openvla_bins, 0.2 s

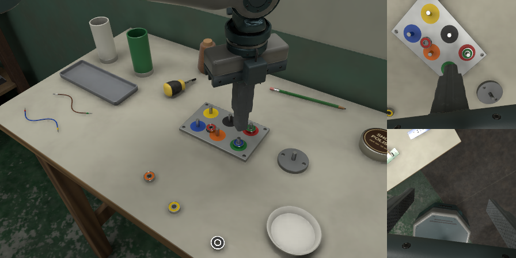R 304 263 106, 5 71 70, 23 67 -70, 128. L 91 -13 626, 5 71 70, 95 -25 19, 0. Camera 1293, -5 -71 -70

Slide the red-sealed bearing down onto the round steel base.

128 128 128 128 128 128 255 123 123 128 128 125 126 69
